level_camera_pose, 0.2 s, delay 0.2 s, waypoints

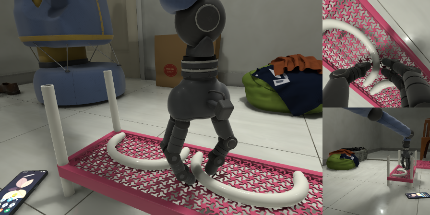R 67 236 336, 2 100 -1, -97 2 -24, 27, tips 0 -26 177, 15 24 178, -15 25 178. Camera 340, -1 31 95, 100 3 0
R517559334502600499403502476027t500500500i500500500m500500500

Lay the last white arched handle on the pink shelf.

R517547334502600499403502476063t500481500i500518500m500518500
